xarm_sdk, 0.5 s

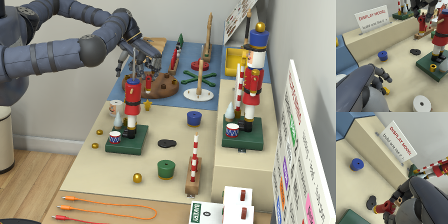R 550 92 229, 0 -20 -98, 100 -4 0, 9, tips 15 29 124, 15 61 125, 7 45 63, -10 42 56, -21 42 51. L 453 308 142, -14 -42 -90, -94 33 -1, 46, tips 15 -5 124, 15 -88 125, 6 -43 74, -10 -40 66, -22 -39 59. Base. Camera 668 -1728 953, -2 90 -42, 100 5 5
right.set_servo_cartesian([550.0, 92.4, 229.1, 179.8, 11.8, 87.7])
right.set_gripper_position(83)
right.move_thumb(15.1, 28.8, 123.7)
right.move_index(15.4, 61.5, 124.9)
right.move_middle(6.7, 44.9, 62.7)
right.move_ring(-10.3, 41.9, 56.0)
right.move_little(-21.5, 41.7, 51.1)
left.set_servo_cartesian([453.4, 307.6, 141.5, -179.6, -26.0, -109.3])
left.set_gripper_position(408)
left.move_thumb(14.8, -4.7, 124.3)
left.move_index(15.1, -88.4, 125.3)
left.move_middle(6.5, -43.1, 74.0)
left.move_ring(-9.8, -40.3, 66.0)
left.move_little(-21.6, -38.9, 59.4)
base.move(0.0, 0.0, 0.0)

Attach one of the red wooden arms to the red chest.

right.set_servo_cartesian([505.6, 101.5, 223.4, 180.0, 12.2, 88.3])
right.set_gripper_position(0)
right.move_thumb(15.8, 38.3, 121.4)
right.move_index(17.5, 51.3, 121.8)
right.move_middle(6.6, 44.9, 62.6)
right.move_ring(-10.5, 42.1, 55.9)
right.move_little(-20.9, 41.7, 50.9)
left.set_servo_cartesian([453.5, 307.4, 141.4, -179.6, -26.0, -109.3])
left.set_gripper_position(409)
left.move_thumb(14.7, -4.1, 124.3)
left.move_index(15.2, -88.5, 125.3)
left.move_middle(6.5, -43.1, 74.1)
left.move_ring(-9.9, -40.6, 65.2)
left.move_little(-21.4, -38.9, 59.5)
